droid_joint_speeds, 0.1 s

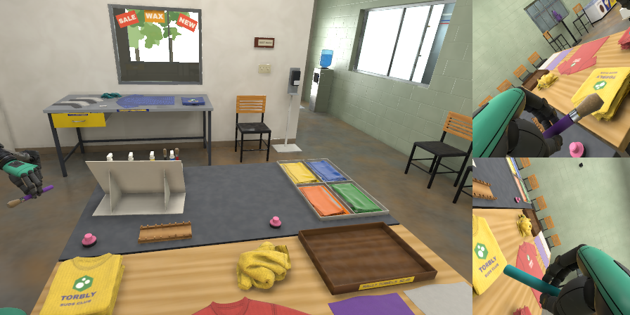R joints 76 61 -37 128 43 -81 18, 555 -239 287, 54 -32 -78, 81 43 39, 11, tips 15 34 124, 23 61 125, 6 60 125, -10 42 56, -22 42 51. L joints 81 47 -45 130 50 -85 48, 506 80 251, 35 -12 -93, -88 31 -37, 10, tips 15 -35 124, 24 -60 125, 7 -61 124, -10 -43 56, -22 -41 51. Torso joints 184. Base. Camera 1168 -806 806, 7 91 -41, 100 -6 4

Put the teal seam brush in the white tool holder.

[-0.01, 0.02, 0.02, 0.02, 0.01, 0.01, 0.01, 1.00, 0.000, 0.000, 0.000, 0.000, 0.000, 0.000, 0.000, 0.000, 0.000, 0.000, 0.000, 0.000, 0.000, 0.000, 0.000, 0.01, -0.01, 0.00, 0.01, 0.00, -0.02, 0.01, 1.00, 0.000, 0.000, 0.000, 0.000, 0.000, 0.000, 0.000, 0.000, 0.000, 0.000, 0.000, 0.000, 0.000, 0.000, 0.000, 0.000, -0.035, 0.134, -0.06]
